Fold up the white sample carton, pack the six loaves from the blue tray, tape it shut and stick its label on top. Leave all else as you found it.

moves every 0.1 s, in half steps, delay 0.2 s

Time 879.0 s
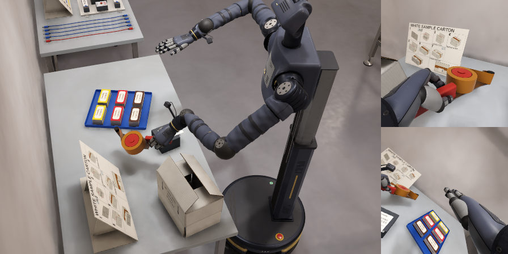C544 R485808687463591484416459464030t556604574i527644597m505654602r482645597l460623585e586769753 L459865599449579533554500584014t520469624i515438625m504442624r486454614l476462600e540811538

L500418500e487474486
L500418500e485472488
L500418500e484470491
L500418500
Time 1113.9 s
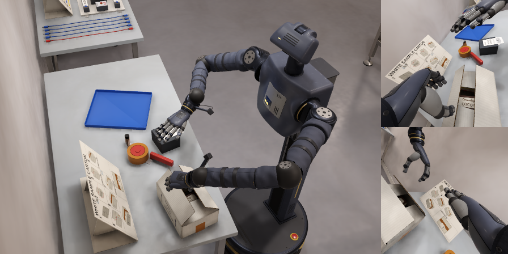C544 R485839579474591468443459429030t556603575i527644597m504653602r482645597l460624584e523817691 L496845516507598521592501461055t515489624i521419625m504418625r488418621l472416609e585772474

R461458558 L503492497508458499500t500501500e497438516
R475474538 L502492499506468500500e494446519
R485484524 L501494497506476500500e489450523
R487488519 L501494496506478500500
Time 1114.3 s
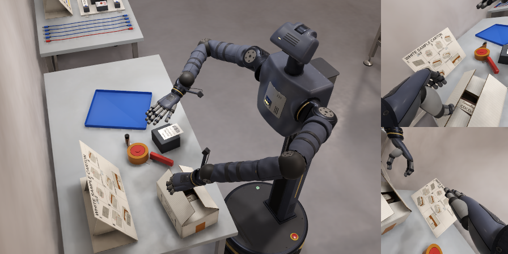C544 R475828594474591468443459429030t556603575i527644597m504653602r482645597l460624584e525801703 L496844515500596528600502492054t515488624i521419625m504418625r488418621l472416609e586760476

R487488519500502500500 L503494497504478499500e481448536
R489488518 L503494497504478499500e491464524
R493488515 L504494499504478499500
R494490513 L502494499506478500500
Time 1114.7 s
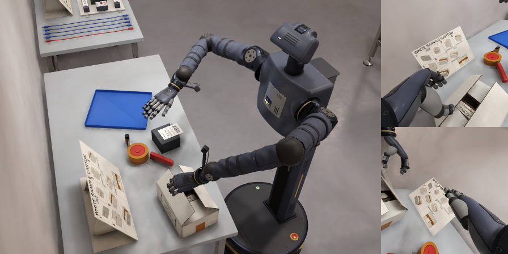C544 R472826598474591468443459429030t556603575i527644597m504653602r482645597l460624584e527797706 L496842515496595532600502508055t515488624i521419625m504418625r488418621l472416609e583749482

R495492510 L501492497505478502500
R495492510 L502494495505476502500
R495492510 L503492497504474501500e528548465
R495496510 L503488497507464502500e527552468
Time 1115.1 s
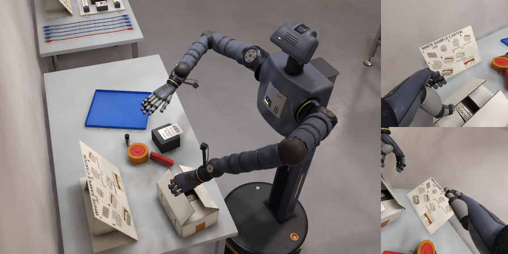C544 R470823602474591468442459429030t556603575i527644597m504653602r482645597l460624584e528794708 L496841515490594534597501525055t515488624i521419625m504418625r488418621l472416609e586751479

R496498508 L505484496510450505500e521544476
L507482496511442507500e512532485
L507482496511442507500e499522496
R500500500 L505484496509442508500e485516505
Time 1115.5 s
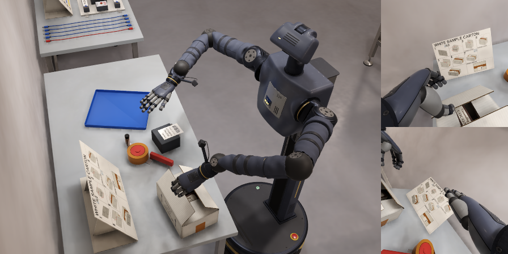C544 R469822603474591468442459429030t556603575i527644597m504653602r482645597l460624584e529792709 L497839514481592534589501546055t515488624i521418625m504418625r488418621l472416609e592761473

L504484499508442510500e478508510
L504486501508442510500e468506517
L504486501508442510500e463508521
L504486501506442511500e455508528
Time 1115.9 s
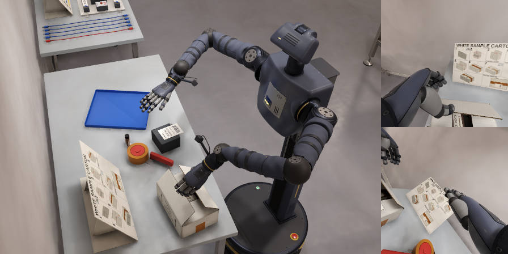C544 R469822603474591468442459429030t556603575i527644597m504653602r482645597l460624584e529792709 L497834512459587527557501582055t515488624i521418625m504418625r488418621l472416609e590764473

L505488502503442509500e453518529
L503490503501444510500e453534529
L503494503501448510500e454530533
L501498502501462508500
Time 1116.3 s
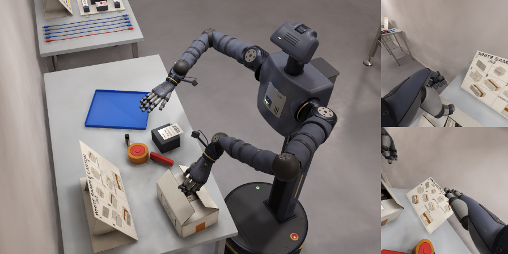C544 R469822603474591468442459429030t556603575i527644597m504653602r482645597l460624584e529792709 L498831512444582510518501598055t515488624i521418625m504418625r488418621l472416609e581767478

L501498502499476504500
L500498500501488502500
L502500499
hold
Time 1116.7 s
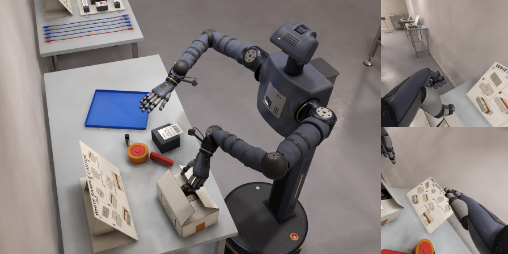C544 R469822604474591468442459429030t556603575i527644597m504653602r482645597l460624584e529793709 L498829512439579493489500599055t515488624i521418625m504418625r488418621l472416609e574771483

hold
hold
hold
R503500501
L498500501
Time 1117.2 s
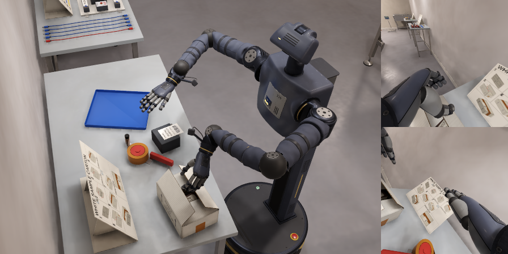C544 R469822603474591468442459429030t556603575i527644597m504653602r482645597l460624584e529793709 L498829512439579492487500599055t515488624i521418625m504418625r488418621l472416609e574771483

R503498501
hold
hold
hold
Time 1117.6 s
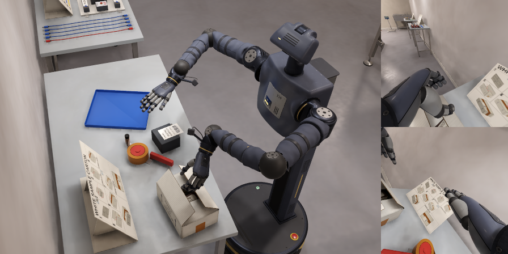C544 R469822604474591468442459429030t556603575i527644597m504653602r482645597l460624584e529792709 L498829512439579492487500599055t515488624i521418625m504418625r488418621l472416609e574771484

B500500497
B500500488
B500500474
B500500461
R499500504 L499498504 B500500449
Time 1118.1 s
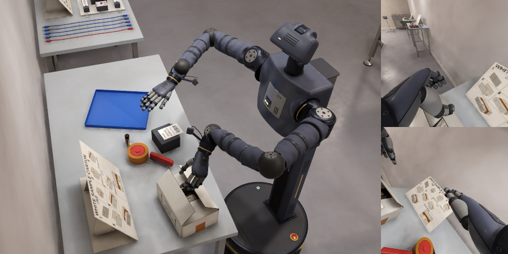C544 R469822607474591469441459431030t556603575i527644597m504653602r482645597l460624584e531792710 L496830514439579494489500599055t515488624i521418625m504418625r488418621l472416609e572771484

L499498504 B500500439
R501500504 L499498504 B500500432
B500500427
B500500424
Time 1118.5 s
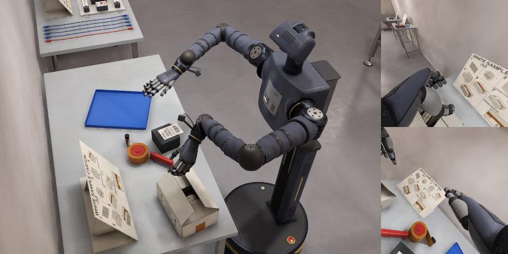C544 R472822631469591473431459441030t556603575i527644597m504653602r482645597l460624584e547792722 L483829535439579503505500600055t515488624i521418625m504418625r488418621l472416609e556771492

B500500422
L500500500 B500500424
B500500429
B500500437
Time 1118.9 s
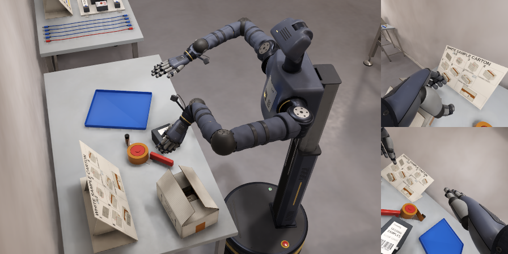C544 R482822664464591481419459458030t556603575i527644597m504653602r482645597l460624584e576792735 L472829568441579517527500596055t515488624i521418625m504418625r488418621l472416609e533771510

L501500497 B500500446
B500500456
B500500468
R499500496 L501500496 B500500481
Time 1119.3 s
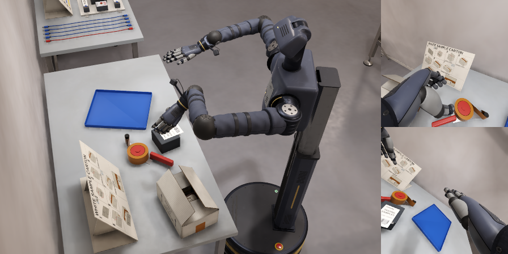C544 R496822688461591488413459473030t556603575i527644597m504653602r482645597l460624584e602792741 L468829595445579527544500590055t515488624i521418625m504418625r488418621l472416609e517771528

hold
L498500494
R499498496 L499500496
hold
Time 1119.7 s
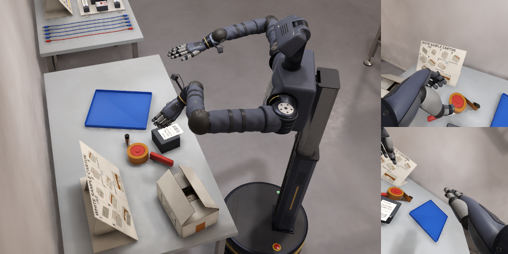C544 R500822693460591490412459477030t556603575i527644597m504653602r482645597l460624584e611792742 L468829602446579530548500587055t515488624i521418625m504418625r488418621l472416609e512771535

hold
hold
L500514500
L500532500
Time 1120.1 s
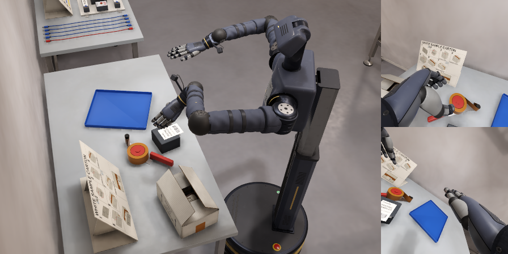C544 R500822693460591490412459477030t556603575i527644597m504653602r482645597l460624584e610792742 L468829602446579530548500588055t515488624i521418625m504418625r488418621l472416609e513771534

L500560500e496548508
L501582502e499584504
L501598502e506610500
L501604502e516618497
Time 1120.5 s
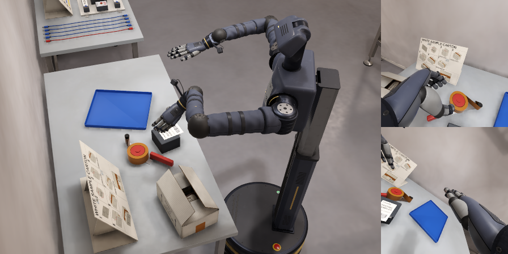C544 R500822693460591490412459477030t556603575i527644597m504653602r482645597l460624584e610792742 L468836602446579530548500588055t515488624i521418625m504418625r488418621l472416609e512776535

L503606501e525618498
L503606501e532614502
L503600501e537606504
L501590502e542594505
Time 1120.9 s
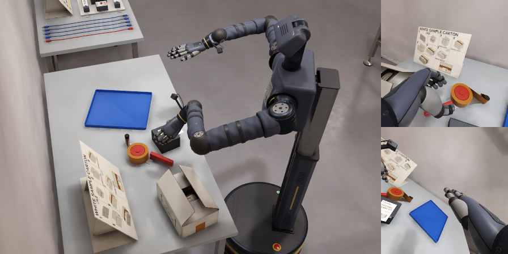C544 R499822693461591490412459477030t556603575i527644597m504653602r482645597l460624584e610792742 L468861603447579530548500588055t515488624i521418625m504418625r488418621l472416609e515800535

L500568500e536572507
L502544499e529550505
L503520501
L500506500
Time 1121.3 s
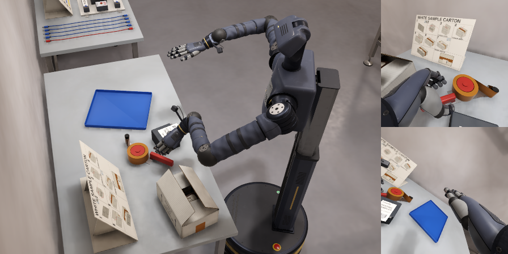C544 R499822693460591490412459477030t556603575i527644597m504653602r482645597l460624584e610792742 L468877603447579530548500588055t515488624i521418625m504418625r488418621l472416609e523820536

hold
L500500500
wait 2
L500508494
L498520488e513518494
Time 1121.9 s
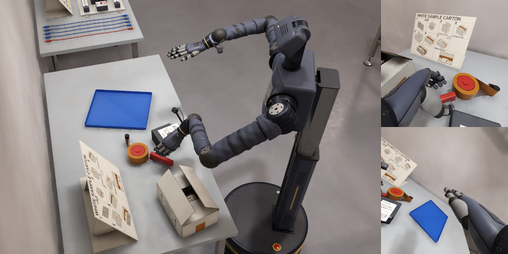C544 R499822693460591490412459477030t556603575i527644597m504653602r482645597l460624584e610792742 L468879603446579530548500588055t515488624i521418625m504418625r488418621l472416609e525823536

L496534482498498501500e523532494
L494542483e527538497
L491544492e527536506
L487544498e526534514
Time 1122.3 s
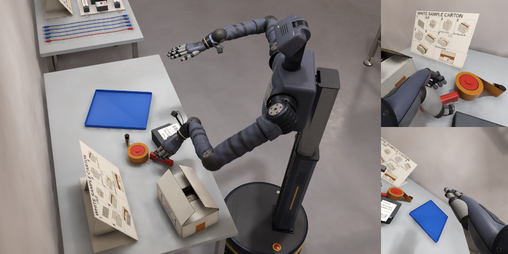C544 R499822693460591490412459477030t556603575i527644597m504653602r482645597l460624584e610792742 L468885600446579529548500588055t515488624i521418625m504418625r488418621l472416609e528826535

L485544505e522530522
L485542507e515524526
L485538507e509514527
L487534506e505508526
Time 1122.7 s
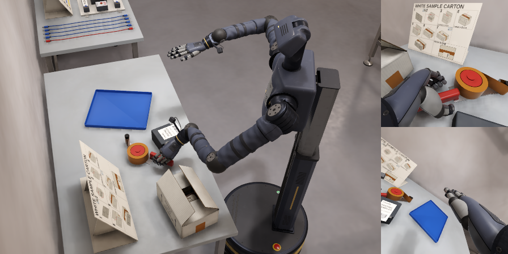C544 R500822693460591490412459477030t556603575i527644597m504653602r482645597l460624584e610792742 L465893600446579529548500588055t515488624i521418625m504418625r488418621l472416609e533834538

L489524506
L493516504
hold
Lr499499501
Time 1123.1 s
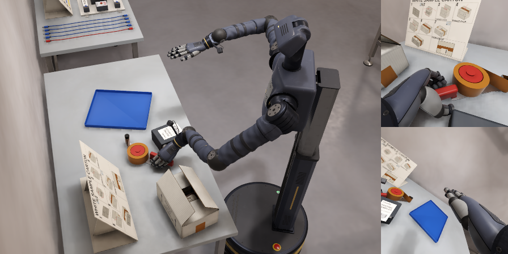C544 R500822693460591490412459477030t556603575i527644597m504653602r482645597l460624584e610792742 L462900601446579529548501588054t514488624i521418625m504418625r488418621l472416609e534836543

hold
hold
Lt501496500i500504500m500504500r499504501l500505500
Lt501495500i500505500r499505501l500506500
Li500505500m500505500l500506500
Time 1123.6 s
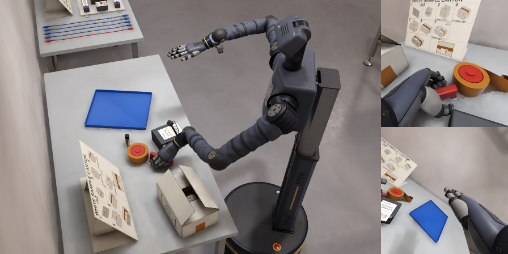C544 R500822693460591490412459477030t556603575i527644597m504653602r482645597l460624584e610792742 L462900601445579528548501588054t515487624i521419625m504418625r488418621l472416609e534836544

Lt500496500i500505500m500505500r499505500l500506500
L501508504504500499500t500496500i500505500r499505500l500506500
Li500505500m500504500l500506500
L501508504t500496500i500505500m500504500l500506500
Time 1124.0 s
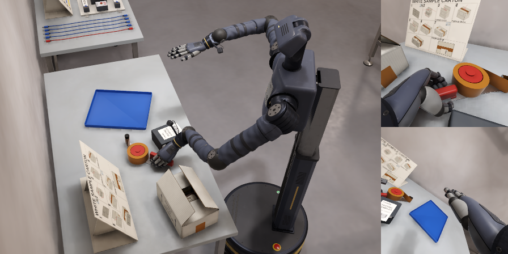C544 R500822693460591490412459477030t556603575i527644597m504653602r482645597l460624584e610792742 L462900601445579528547502588044t515483624i521424625m504424625r488420621l472423609e534836544

Lt500496500i500505500m500504500l500505500
Lt500496500i500505500m500504500l500505500
Lt500496500i500505500m500504500r499500500l500505500
Lt500496500i500505500m500504500l500505500
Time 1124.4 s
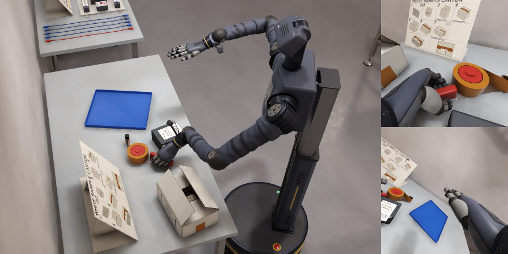C544 R500822693460591490412459477030t556603575i527644597m504653602r482645597l460624584e610792742 L462900602445579528547502588032t515478624i521431625m504429625r488421621l472431609e534836544

Lt500496500i500505500m500504500l500505500
Lt500496500i500505500m500504500r499500501l500505500
Lt499495500i500501500m500504500r499499501l500505500
Lt499495500m500504501l500505500
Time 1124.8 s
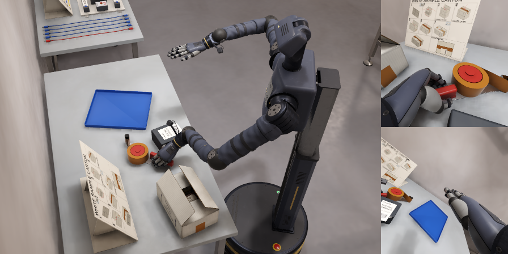C544 R500822693460591490412459477030t556603575i527644597m504653602r482645597l460624584e610792742 L462900602445579528548501588024t516474624i521436626m504434625r488420621l473436609e534836544

Lt500500499m500504500l500505500
Lt500493498i500506498m500501499r499500501l500501500
Lt502477492i500514496m500504497r499503500
Lt504463484i499520492m500507496r499505500
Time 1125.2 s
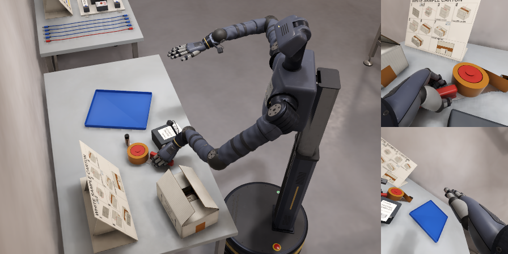C544 R500822693460591490412459477030t556603575i527644597m504653602r482645597l460624584e610792742 L462900602445579528547501588020t515471625i521436626m504437626r488420621l473441609e534836544

Lt505461481i499521491m500509496r499506500l500501500
Li499522491m500510496l500502499
Lt505463482i499522491
Lr499505500l500503499
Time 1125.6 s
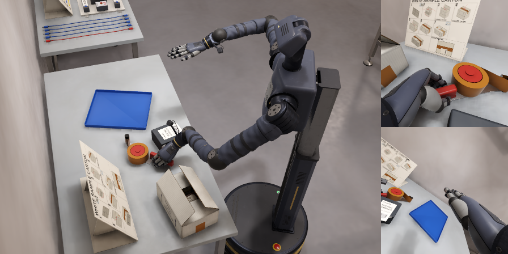C544 R500822693460591490412459477030t556603575i527644597m504653602r482645597l460624584e610792742 L462900602445579528548501588016t515469624i521438625m504437625r489421621l473441609e534836544

Ll500502500
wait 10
L501500502
L501492502
L500480500t504464482i498523490r499503500
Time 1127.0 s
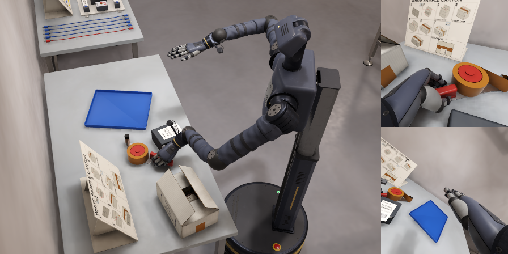C544 R500822693460591490412459477030t556603575i527644597m504653602r482645597l460624584e610792742 L462900602445579529548501588016t516468624i522438625m504437625r489424621l473441609e534836544

L500468500t503467485i498522491m501509496r500504500
L502468499t501475490i498518493m501507497r500503500
L502474499t502472488i499521492m501508497r500503500
Lt502468486i500523491m500509497r500503500
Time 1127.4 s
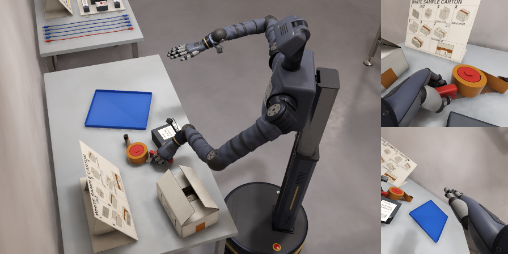C544 R499822693461591490412459477030t556603575i527644597m504653602r482645597l460624584e610792742 L462896602446579529548500588016t516468624i521437626m504437625r488428621l473442609e534835543

L500492500t503465483i500525489m500510496r500504500
Lr500504499
Lr500504499
L502496499501500504500r500507501l503509496
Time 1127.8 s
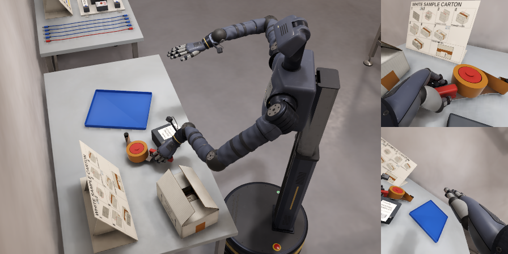C544 R499822693461591490412459477030t556603575i527644597m504653602r482645597l460624584e610792742 L462894602447579529548500588016t516468624i526438626m504437625r488432621l473442609e533834541

Lt504463482r500515494l505512495
Lr501515494
Lr501514493l504508497
Lr502513492l502503499
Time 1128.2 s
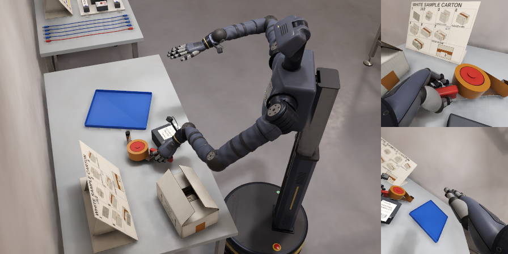C544 R499822693461591490412459477030t556603575i527644597m504653602r482645597l460624584e610792742 L462894602446579529548500588016t516470624i528440625m504438624r487443618l474447607e533834541

Lr502513492l502501500
Lr502513491l502500500
Lr501514491
Lt503461482i491519492m500506498r500513491l503506497
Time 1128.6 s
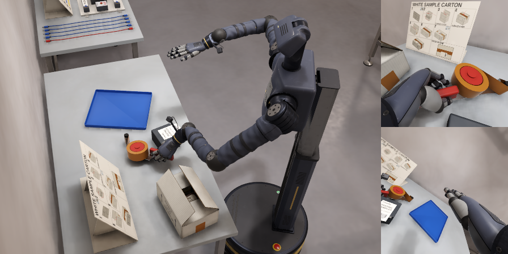C544 R499822693461591490412459477030t556603575i527644597m504653602r482645597l460624584e610792742 L462894602446579529547500588016t516472625i529442624m504440624r490448616l476451606e533834541

hold
hold
L500486500
L500474500t500465484i500524490l503501499
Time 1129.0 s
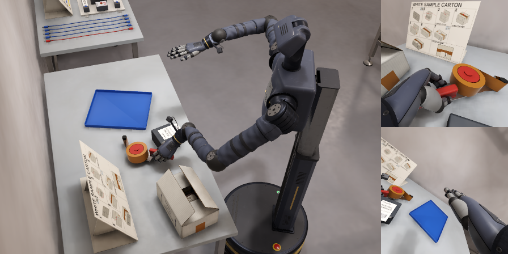C544 R499822693461591490412459477030t556603575i527644597m504653602r482645597l460624584e610792742 L462894602446579529548500588015t518469624i520438625m504439624r488452614l476454605e533834541

L500454500e485484488
L502438499t498466484i502525490e482478483
L499422498i505525489m501507497e481476481
L499416498i503525489l503500500e483474482
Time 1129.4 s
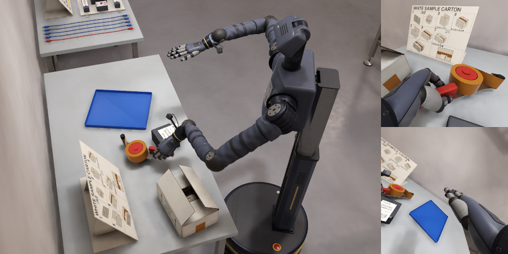C544 R499822693461591490412459477030t556603575i527644597m504653602r482645597l460624584e610792742 L462887602446579529547500588015t519468624i515438625m503439624r488452614l476454605e532833540

L496410493499504503500e482468477
L492404490497510499500e479460469
L487398481496518495500e477450457
L480392473494526494500e478442448
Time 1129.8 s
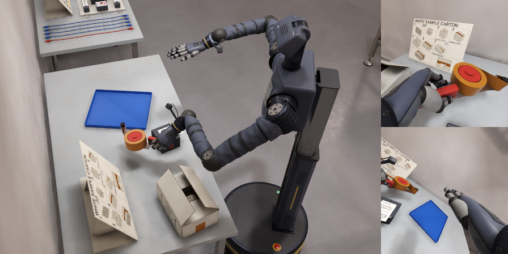C544 R499822693460591490412459477030t556603575i527644597m504653602r482645597l460624584e610792742 L461872602446579530548500588016t519470624i524439625m504439624r488453613l477453605e528827535

L473390471493532492500i493520491m500505498r502509493l501502499e480436448
L471394472490534491500t500463484e483434451
L470400474488538489500r502510492e486432458
L468408479485542488500
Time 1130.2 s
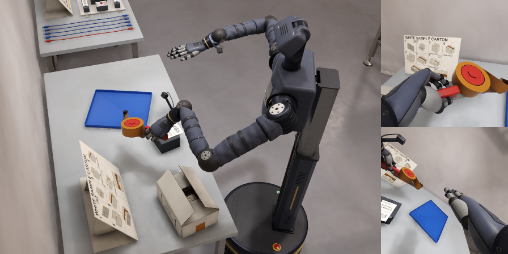C544 R499822693461591490412459477030t556603575i527644597m504653602r482645597l460624584e610792742 L457848596459585535565500576016t518472624i527442624m504441624r488454612l477453605e523815525

L466416486485546488500
L466426493484546491500
L467436503482546491500
L468444511481546494500
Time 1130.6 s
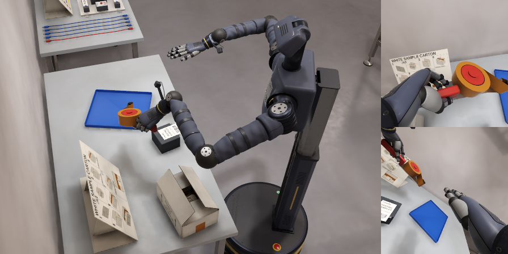C544 R499822693460591490412459477030t556603575i527644597m504653602r482645597l460624584e610792742 L451830592480592534586500552016t518472624i527442624m504441624r489455612l478454605e520801519

L469448521482546496500
L473448526482546496500
L477438533480546498500
L482426540479546501500e482442546
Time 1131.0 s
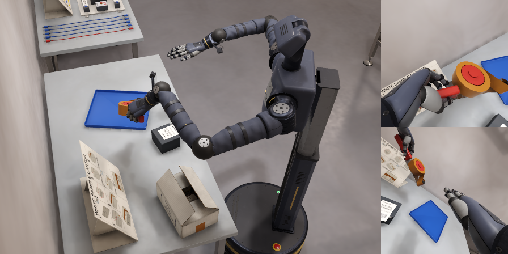C544 R499822693461591490412459477030t556603575i527644597m504653602r482645597l460624584e610792742 L444819595496597524598500520016t518472624i527442624m504441624r489455612l478454605e517792522

L488414546480546503500
L494406551480546503500
L498404556480548505500
L503404558481546506500
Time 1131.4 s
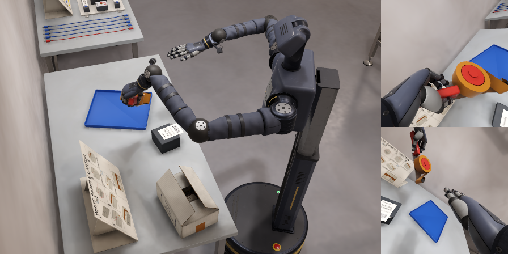C544 R499822693461591490412459477030t556603575i527644597m504653602r482645597l460624584e610792742 L441804603502600508599499486016t518472624i527442624m504441624r489455612l478454605e513780533

L512406561482546508500
L522408564482546510500
L528408564483546512500
L533410565485546511500
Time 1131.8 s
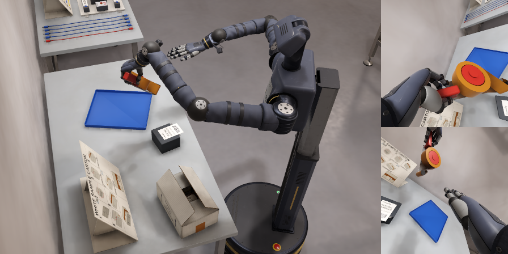C544 R499822693461591490412459477030t556603575i527644597m504653602r482645597l460624584e610792742 L442784615498600492588498453015t518472624i527442624m504441624r489455612l478453605e512767548

L538412563486546513500
L546416560486546515500
L553418556489546517500
L560420553489546517500e525452530
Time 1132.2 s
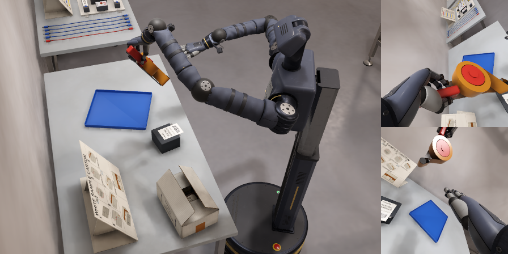C544 R499822693461591490412459477030t556603575i527644597m504653602r482645597l460624584e610792742 L448766629484597482568498426015t518472624i527442624m504441624r489455612l478453605e515755563

L565422550489546518500e524454521
L569424546492546520500e523452511
L570430539494546519500e518460498
L574434530496546520500
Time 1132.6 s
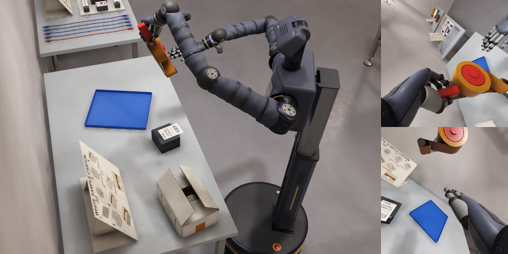C544 R499822693461591490412459477030t556603575i527644597m504653602r482645597l460624584e610792742 L459751639467593481543497410015t518472624i527442624m504441624r489455612l478453605e520746569

L574442524496546520500
L571446516498546520500
L567456511500544519500
L561466505502540518500
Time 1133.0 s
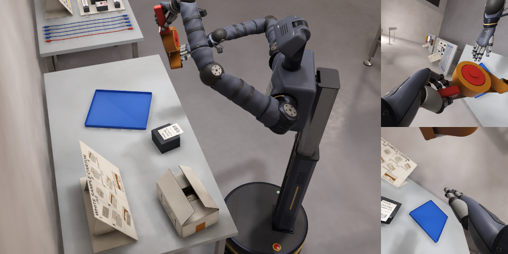C544 R499822693460591490412459477030t556603575i527644597m504653602r482645597l460624584e610792742 L473737647448585491511496401015t518472624i527442624m504441624r489455612l478453605e523739567

L544476500501530515500
L528484497501520508500
L515492499501510502500
hold
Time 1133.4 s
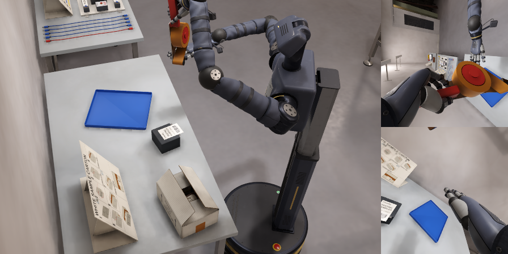C544 R499822693460591490412459477030t556603575i527644597m504653602r482645597l460624584e610792742 L486729649436576509481495402015t518472624i528442624m504441624r489455612l478453605e522739563

hold
L502498499499500498500
hold
B500500506
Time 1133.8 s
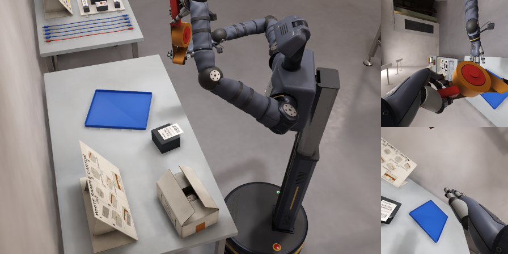C544 R499822693461591490412459477030t556603575i527644597m504653602r482645597l460624584e610792742 L486729649436576511478495403015t518472624i528442624m504441624r489455612l478453605e522740562

B500500518
L501496496 B500500533
R498500494 B500500546
B500500556
